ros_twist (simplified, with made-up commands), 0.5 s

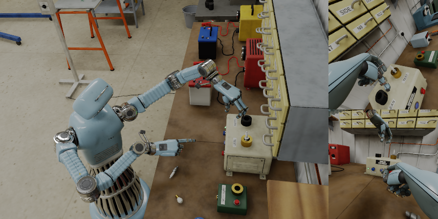R 400 315 83, -30 53 -79, 65 72 24, 0, tips 34 119 86, 32 167 127, 6 62 69, -10 58 62, -21 57 57. L 539 543 283, 6 -2 -100, -97 -23 -5, 50, tips 16 -56 128, 26 -123 127, 6 -122 127, -9 -63 71, -21 -61 62. Camera 1280 -236 1283, -65 36 -67, 56 82 -10

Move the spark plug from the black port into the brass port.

finished: true
